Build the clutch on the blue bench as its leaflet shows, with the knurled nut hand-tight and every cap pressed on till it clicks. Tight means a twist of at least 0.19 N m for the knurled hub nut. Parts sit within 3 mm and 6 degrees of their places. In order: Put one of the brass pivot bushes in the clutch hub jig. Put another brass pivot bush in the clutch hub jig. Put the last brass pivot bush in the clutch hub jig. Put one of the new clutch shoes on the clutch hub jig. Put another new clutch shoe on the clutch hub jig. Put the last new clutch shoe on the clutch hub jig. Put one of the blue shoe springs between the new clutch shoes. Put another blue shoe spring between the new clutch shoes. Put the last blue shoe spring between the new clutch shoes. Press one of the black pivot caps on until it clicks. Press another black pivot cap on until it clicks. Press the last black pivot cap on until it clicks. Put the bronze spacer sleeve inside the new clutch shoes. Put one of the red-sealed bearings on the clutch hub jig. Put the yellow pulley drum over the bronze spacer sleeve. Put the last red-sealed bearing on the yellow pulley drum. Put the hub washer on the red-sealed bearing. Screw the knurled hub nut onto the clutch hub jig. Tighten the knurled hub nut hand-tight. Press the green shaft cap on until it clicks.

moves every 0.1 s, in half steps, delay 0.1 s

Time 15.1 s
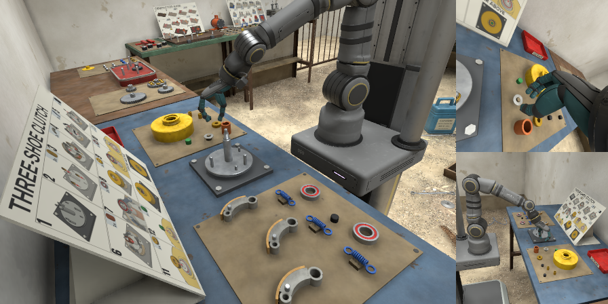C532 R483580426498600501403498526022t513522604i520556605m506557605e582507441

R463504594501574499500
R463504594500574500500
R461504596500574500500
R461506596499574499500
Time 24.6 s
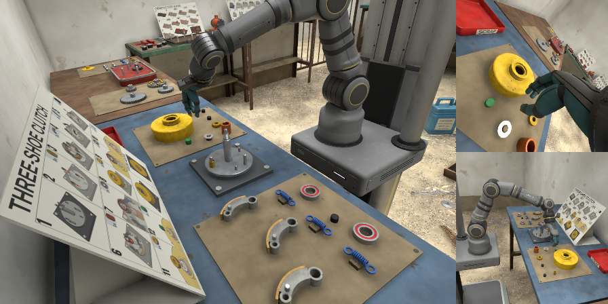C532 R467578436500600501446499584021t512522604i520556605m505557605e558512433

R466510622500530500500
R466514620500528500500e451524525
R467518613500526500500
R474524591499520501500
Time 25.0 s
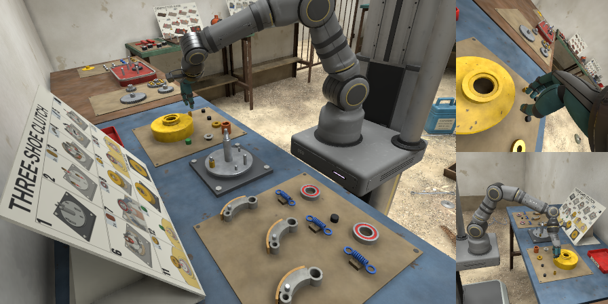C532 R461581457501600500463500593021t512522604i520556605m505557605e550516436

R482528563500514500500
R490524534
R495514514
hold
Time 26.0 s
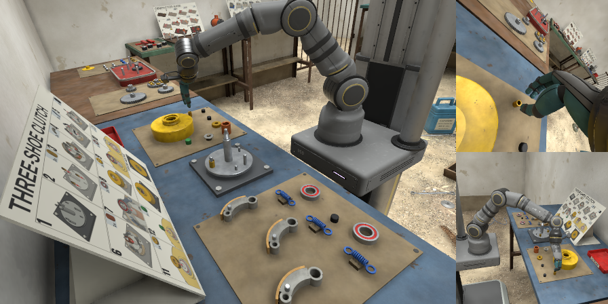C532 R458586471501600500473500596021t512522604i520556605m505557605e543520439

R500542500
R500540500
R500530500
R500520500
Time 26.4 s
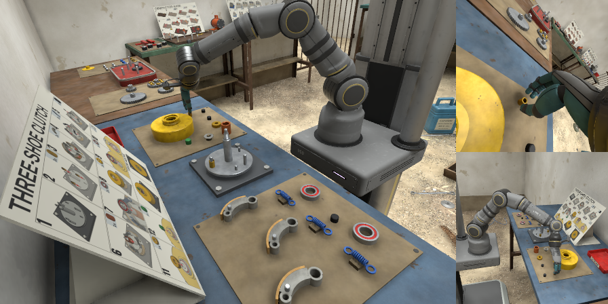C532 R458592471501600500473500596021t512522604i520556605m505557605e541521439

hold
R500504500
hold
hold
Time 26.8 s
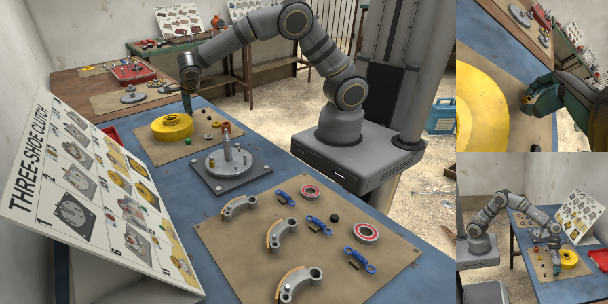C532 R458595471501600500473500596021t512522604i520556605m505557605e541522439

Rt500505500i500496500m500495500
R499500501
Rm500495500
Rt500504500i500496500m500494500
R500500500t500504500i500496500m500495500
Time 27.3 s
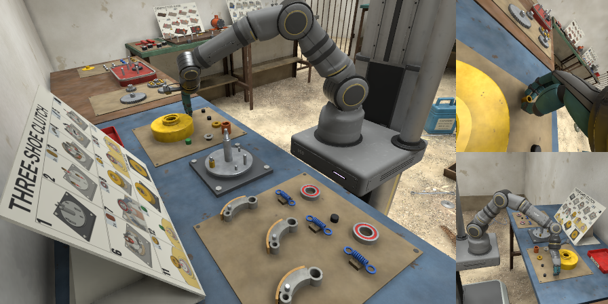C532 R457595471501600500473500596013t512527604i520553605m505552605e541522439

Rt500504500i500496500m500494499
Rt500499500i500496500m500500499
Ri500495500
Rt500505499i499500500m500497499
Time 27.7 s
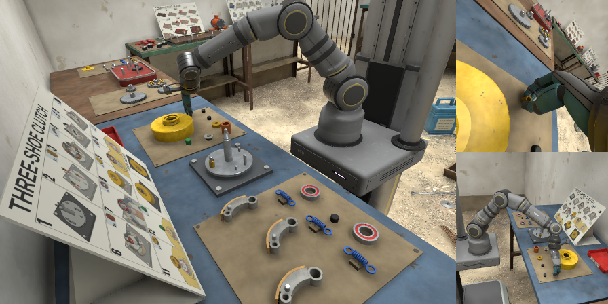C532 R458595471501600500473500596009t512528605i521549605m506549606e541522439

Rt501510497i499499499m500494498
R500498500i499500499m500495499
R500496500i499498499
R504484493i499497499m499495498
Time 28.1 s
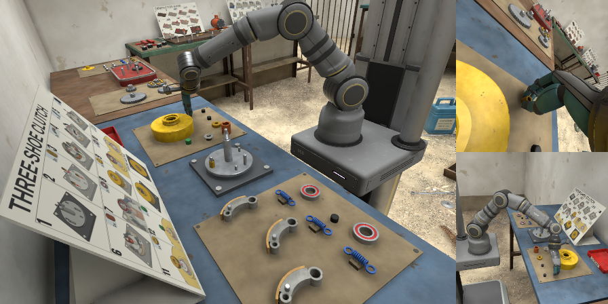C532 R458595471501600500473500596007t513529604i520549605m506549606e541522439

R509464481m499494497
R522450457
R535446428
R547450404500502500500
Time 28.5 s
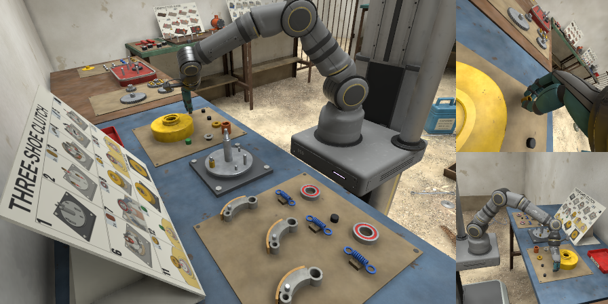C532 R460589466500600500473500596007t513529604i520549605m505549605e546518437

R554454394t500509498i499496499
R558460390t500510497m500494497
R557462388t500511497i499495498m500493497
R558462387
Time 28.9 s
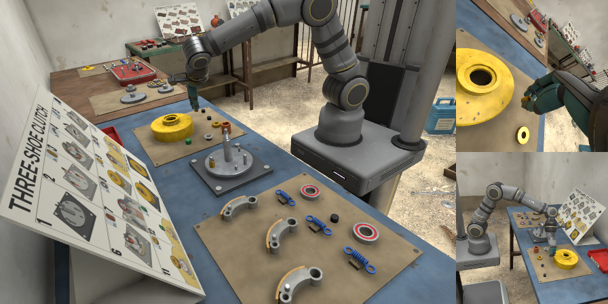C532 R468581450500600500473500596007t513529604i520549605m505549605e553514434

R557462388
R558464387
R557464385
R557462385
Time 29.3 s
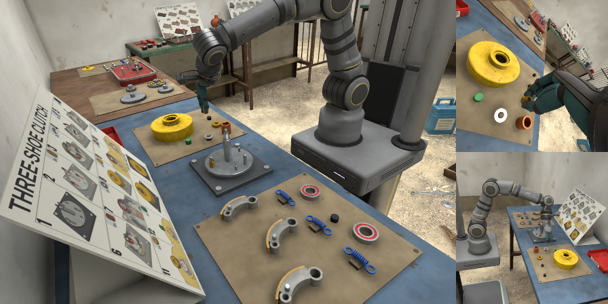C532 R479575430500600500473500596007t513529605i520548605m506548605e560511432

R557462385
R557464388
R557464388
R558472387
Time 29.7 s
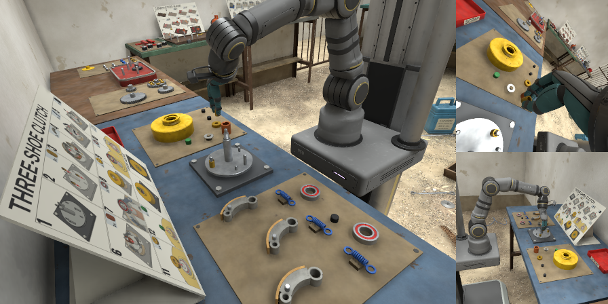C532 R489568410500600500474500596006t513529605i520548605m506548605e563511428

R558486387
R553516395
R543552414
R530574440
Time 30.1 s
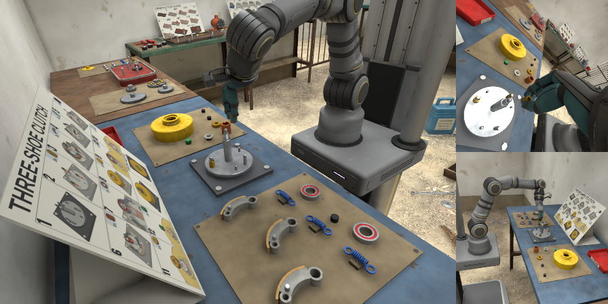C532 R499565390500600500474500596006t513529605i520548605m506548605e563513422

R518576467
R507558487i500497499
R501534496
R500514500
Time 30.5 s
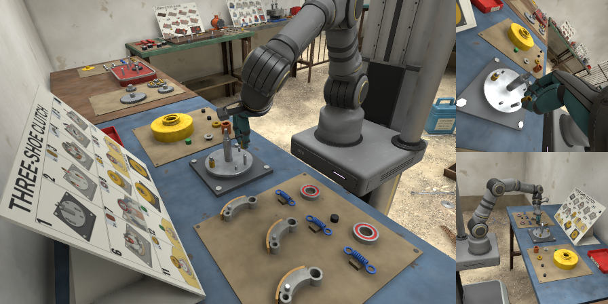C532 R503579382500600500474500596006t513529605i520548605m506548605e560515417

R499504501
hold
hold
R499504501503500497500
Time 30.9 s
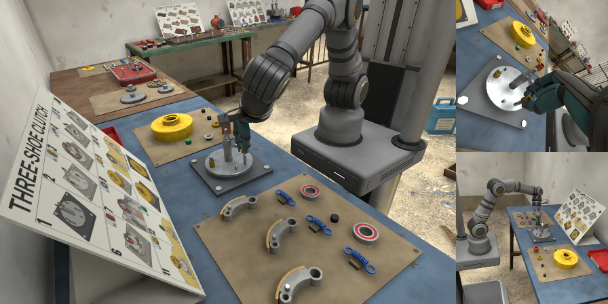C532 R503580382500600500474500596006t513529605i521548605m506548605e560516417

R499510501506500494500e484510493
R499516501506500494500e483510492
R499518501
R499522501501500499500
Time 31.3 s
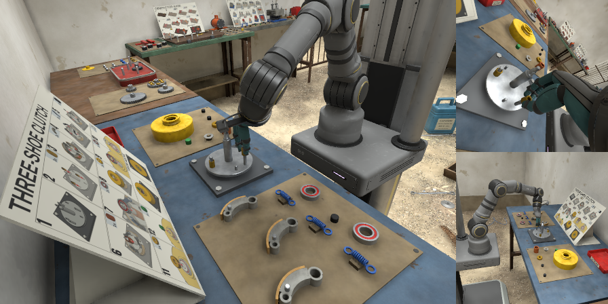C532 R503582382503600503474498596006t513529605i521548605m506548605e559517416

R500528500
R499532501
R499530501
R499520501
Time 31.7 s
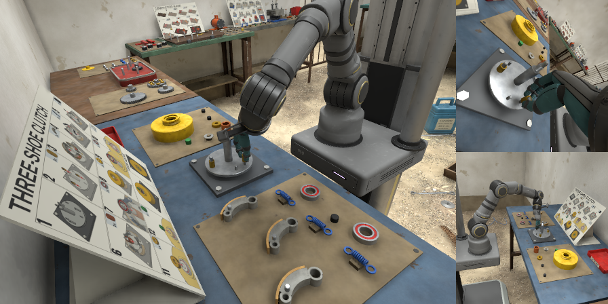C532 R503587382504600503474498596006t513529605i521548605m506548605e557518415

hold
hold
hold
Rt500508497i499498499m499495497
R500500500t500503499i500499500m500498499
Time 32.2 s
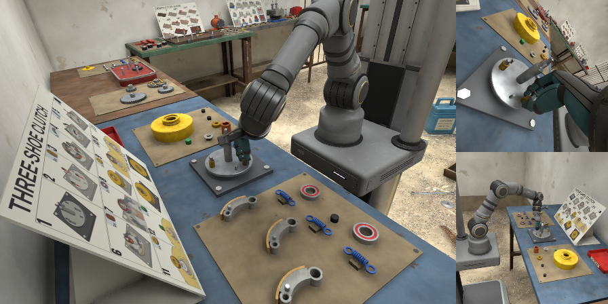C532 R503589382504600503474498596006t513529605i521548605m506548605e557518415

Rt500499500i500501500m500501500
R500498500t500499500i500501500
R499494501t500498500i500502500m500502500
R499488501t500498500i500503500m500502500
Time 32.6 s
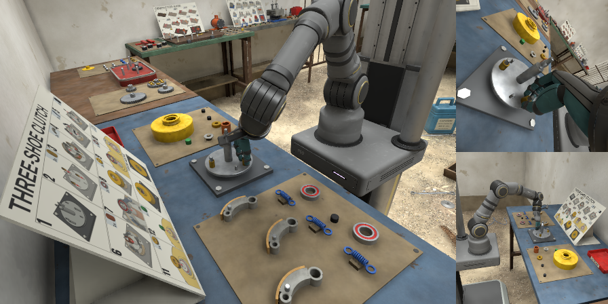C532 R504589382504600503474498596010t513527605i521550605m506550605e557518415

R499468499500498500500t500494500i500506500m500507500
R497450489500496500500t500494500i500506500m500507500
R489448459496490502500
R483458425493482502500i499503500
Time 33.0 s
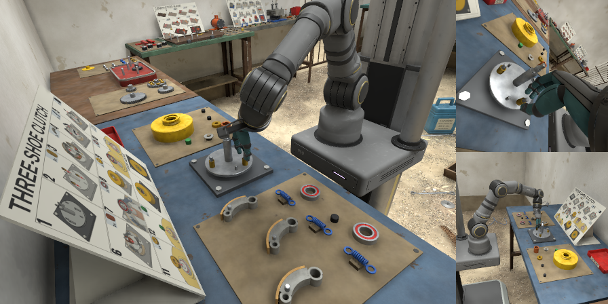C532 R503582379503600503471498596022t512522605i521556605m506557605e558518415

R478474402492474500500
R476486392490472499500
R476504394490472499500
R476522403489474500500
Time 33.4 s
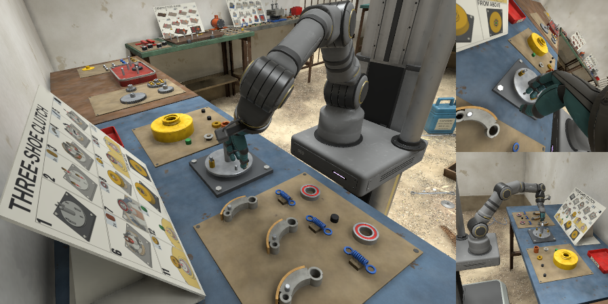C532 R499578363503600499458503591024t512521605i520558605m506558605e555523408

R484538430492478500500
R489544459493484502500
R494534483
R497520494
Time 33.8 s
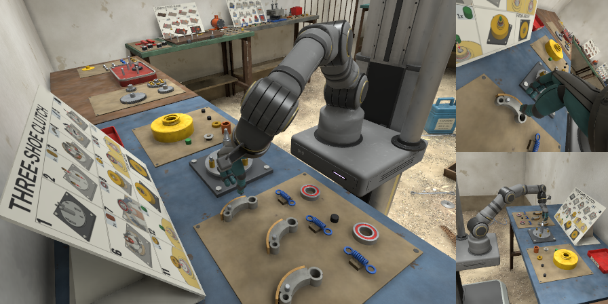C532 R497585351504600495447507585024t512521605i520558605m506558605e552531400

hold
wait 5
R500500503
hold
R500498503
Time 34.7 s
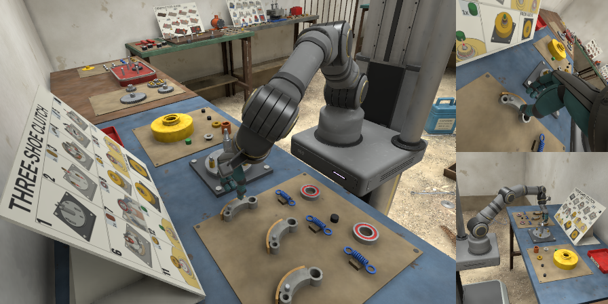C532 R497586351503600494447507584024t512521605i520558605m506558605e552531400

hold
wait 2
R499516501t500498500i500502500m499502500
R499532501500498500500t500497500i500503500m499504500
R499542501i500503500m500503500
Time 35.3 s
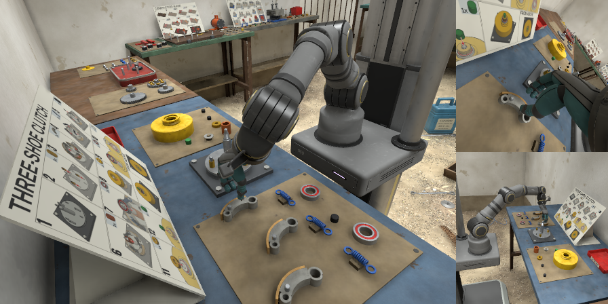C532 R497589351504600494447507584027t512520605i520559605m505559605e551531400

R500540500m500502500
R500530500
R500520500
R499510501
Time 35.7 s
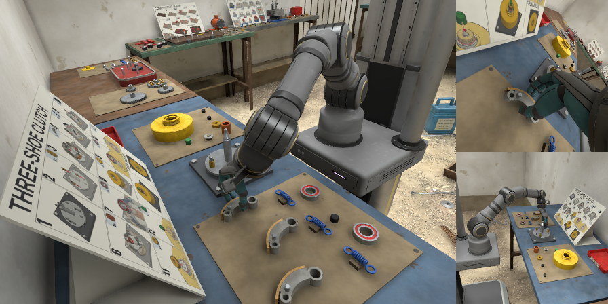C532 R497594351504600494446507584030t512518605i520561605m505561605e551532400

hold
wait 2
Rt500504500i500498500m500497500
Rt500506500i500496500m500495500
Ri500496500m500495500
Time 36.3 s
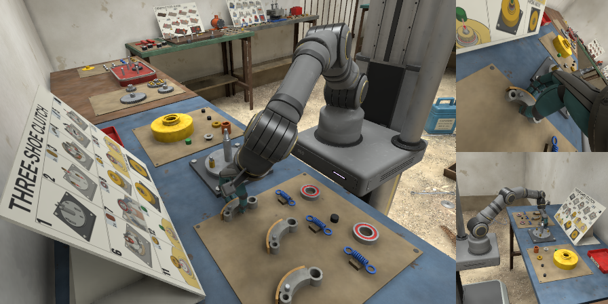C532 R497595351503600494446507584029t512519605i520561605m505561605e551532400

Rt500505500i500496500m500495500
Rt500502500i500496500m500495500
Rt500499500i500496500m500494500
Ri500496500m500500499
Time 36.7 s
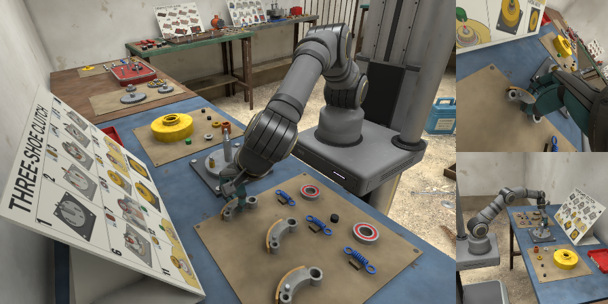C532 R497595351503600494446507584019t512523605i520555605m505555606e551532400

Rt501505499i500499500m500498499
R500492500t501512497i500499499m500497498
R500470503t502516496i499496499m500493498
R497444509500498500500t501515495i499494498m500493497
R492418526500496500500t501514496m500492497
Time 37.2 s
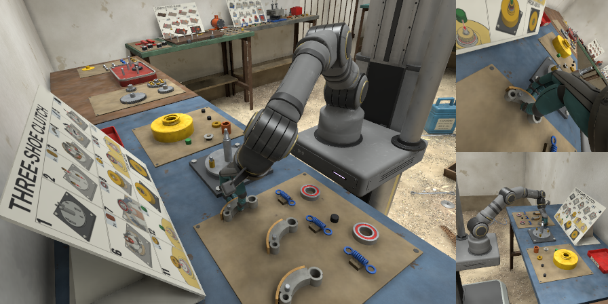C532 R497594351504600494446507584017t513525604i520555605m505555606e551532400

R487402546500496500500
R482402568500494500500m499492497e511448558
R478410584500494500500
R474422597500492500500
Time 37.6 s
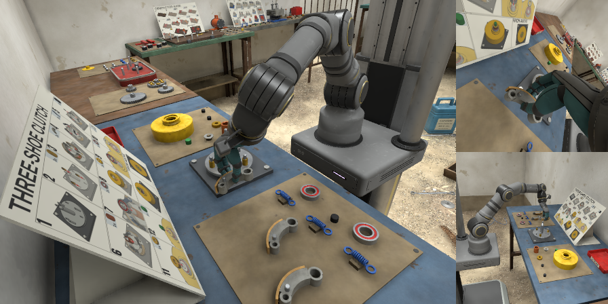C532 R495578358504600494444507583017t513525604i520554605m506554606e553525406

R473430604500492500500
R471438608501494499500
R472448611501494499500
R472476611501494499500
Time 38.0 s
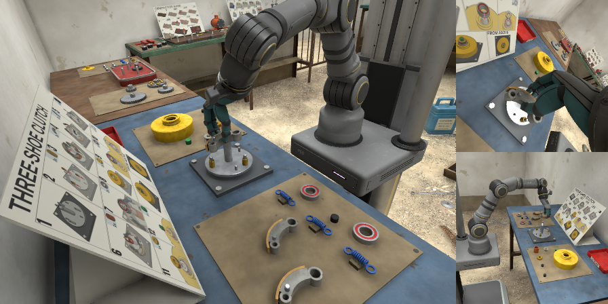C532 R490566375504600494440507580017t513525604i520554605m505554606e558516419

R474510605500492500500
R478552581
R484580554500494500500
R492586528
